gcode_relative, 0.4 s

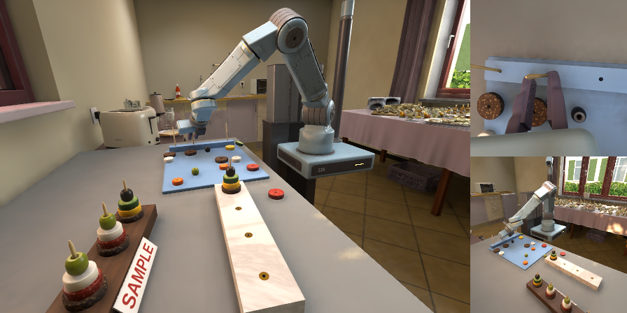R 20 -529 69, -65 -17 -74, -26 97 0, 16. Camera 903 -577 269, -92 22 -32, 24 97 -4

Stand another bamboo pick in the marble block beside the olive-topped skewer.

G91 G1 X-3.9 Y-4.2 Z-6.5
